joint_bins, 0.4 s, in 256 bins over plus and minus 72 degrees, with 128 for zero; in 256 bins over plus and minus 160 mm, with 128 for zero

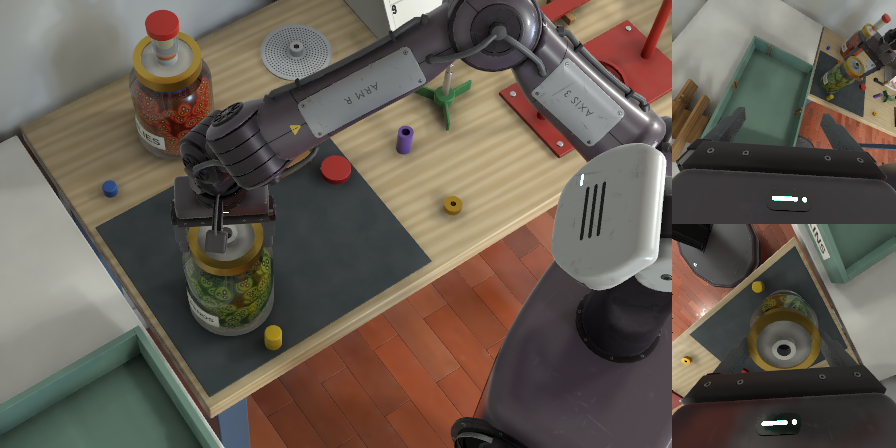R joints 127 -4 -133 80 -51 43 -135, 528 16 177, 0 0 -100, 77 64 0, 96. L joints 92 142 -48 135 -76 47 -78, 262 418 353, 63 -27 -73, -13 -96 25, 110. Torso joints 751. Base. Camera 42 554 1433, 26 -44 -86, -82 -57 4

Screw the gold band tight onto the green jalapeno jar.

125 129 131 126 123 126 142 196 128 128 128 128 128 128 128 255 128 128 128 128
